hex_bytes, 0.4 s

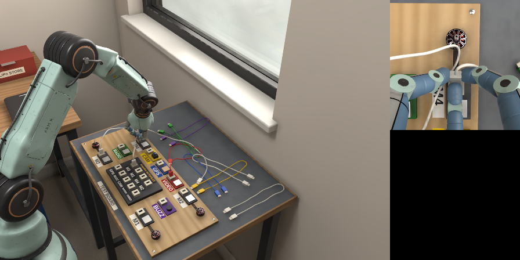R -221 885 1128, -23 91 34, 97 20 9, 10, tips 0 -14 146, 12 8 147, -8 5 143. Base. Camera 934, 0 61 79, 100 0 0

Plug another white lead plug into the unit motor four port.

7AE8237D47B27A57F9FF38007E380E8288178197ED80180D800800800
